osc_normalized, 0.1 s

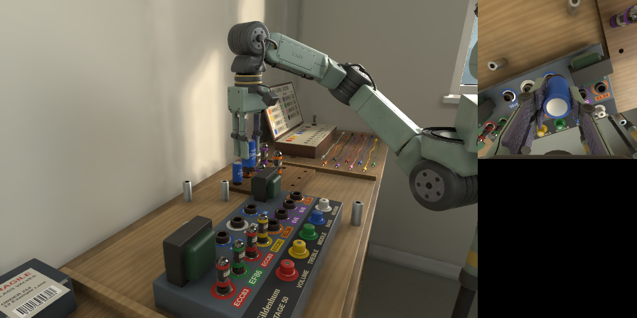R 649 107 223, 0 0 -100, -39 -92 0, 32. Base. Camera 339 727 432, 45 -83 -32, -88 -47 -1

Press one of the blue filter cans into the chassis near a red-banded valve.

[-0.016, 0.149, -0.006, 0.000, 0.000, 0.000, 1.00, 0.000, 0.000, 0.000]
